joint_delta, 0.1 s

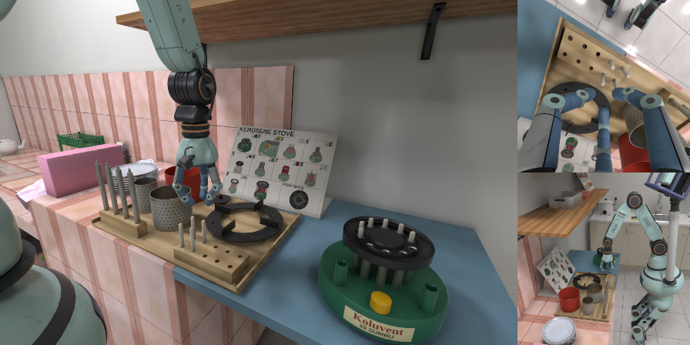R joints -2 20 130 -1 23 -86, 353 10 162, 0 0 -100, 3 100 0, 30, tips 0 -23 146, 20 11 146, -20 11 146. Torso joints 288. Base. Camera -50 -365 406, 83 45 -32, 48 -88 1

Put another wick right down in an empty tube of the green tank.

R502517500500483498494t500504500i496498500m504498500 B500500500
